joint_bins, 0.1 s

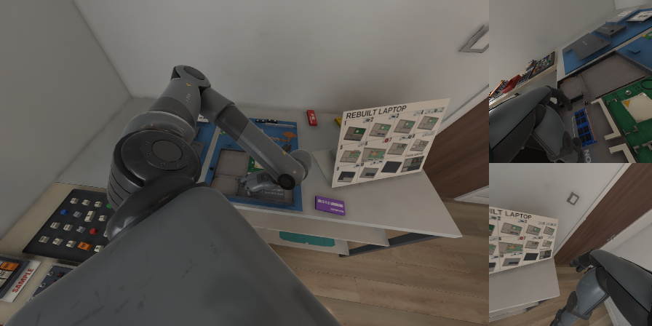R joints 60 75 -27 98 -107 87 -148, 581 -241 375, 0 0 -100, 100 0 0, 96, tips 17 -13 122, 29 106 123, 6 107 125, -18 107 121. L joints 58 68 -86 135 86 -102 -134, 322 235 40, 5 6 -100, 78 -62 0, 34, tips 17 -12 114, 27 -82 117, 6 -43 75, -13 -40 66. Torso joints 682. Base. Head 48 55. Camera 99 54 606, 39 43 -82, 74 -68 0

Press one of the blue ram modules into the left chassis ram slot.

128 128 128 128 128 128 128 255 128 128 128 128 128 128 128 128 128 128 128 128 127 127 129 126 132 129 127 62 128 125 128 128 131 128 128 128 128 128 128 128 128 128 128 128 128 128
